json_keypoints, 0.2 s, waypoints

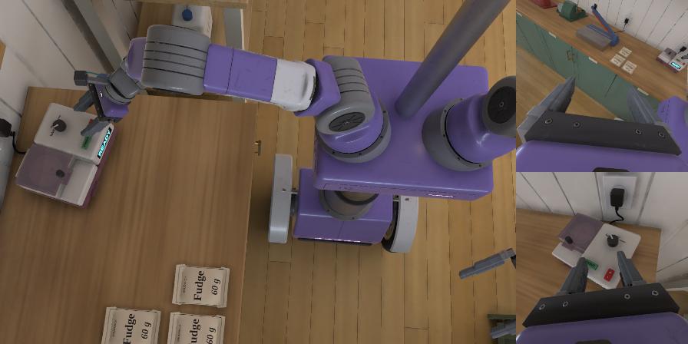R 34 -721 139, 33 -70 -64, -91 -42 0, 54. L 380 86 341, 41 -77 -49, -88 -48 2, 94. Camera 419 -299 1201, -27 -1 -96, -8 100 1
{"right": {"points": [-5.5, -637.6, 215.7, 67.5, -705.5, 139.3, 0.1, -737.1, 139.3]}, "left": {"points": [331.2, 179.0, 399.9, 329.8, 59.1, 342.7, 430.0, 113.3, 340.1]}}

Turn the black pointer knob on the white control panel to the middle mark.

{"right": {"points": [-11.8, -653.4, 211.9, 62.9, -720.1, 136.1, -3.6, -753.4, 136.3]}, "left": {"points": [331.3, 179.0, 399.9, 329.8, 59.1, 342.7, 430.1, 113.4, 340.0]}}
